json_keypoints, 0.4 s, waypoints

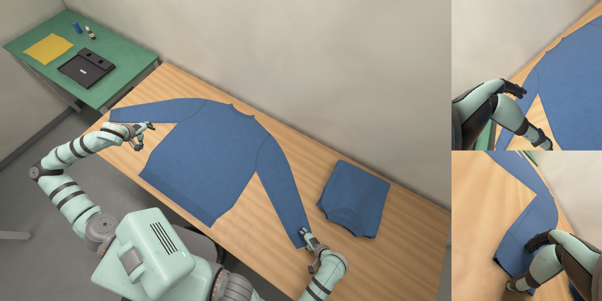R 333 -511 14, 0 0 -100, 81 58 0, 62, tips 13 2 105, 18 76 105, 3 77 105. L 477 293 277, 0 0 -100, -100 0 0, 81, tips 13 10 103, 18 -89 104, 3 -90 105. Base. Camera 185 -165 1048, 41 13 -90, 33 -94 1
{"right": {"points": [333.4, -510.8, 134.5, 300.0, -534.8, 14.5, 366.5, -486.9, 14.4], "thumb": [12.8, 2.0, 104.8], "index": [17.7, 76.4, 105.2], "middle": [3.5, 76.6, 105.2]}, "left": {"points": [477.5, 293.1, 396.8, 426.9, 293.0, 276.9, 527.5, 293.1, 276.7], "thumb": [12.7, 10.3, 103.3], "index": [17.8, -89.0, 104.3], "middle": [3.4, -89.5, 105.2]}, "base": [0.0, 0.0, 0.000]}

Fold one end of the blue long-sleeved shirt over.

{"right": {"points": [333.3, -510.6, 131.3, 299.7, -534.7, 11.4, 366.5, -486.6, 11.3], "thumb": [12.9, 1.6, 104.8], "index": [17.6, 77.1, 105.5], "middle": [3.5, 76.3, 105.2]}, "left": {"points": [477.4, 293.1, 396.7, 427.0, 292.9, 276.8, 527.6, 293.1, 276.7]}}
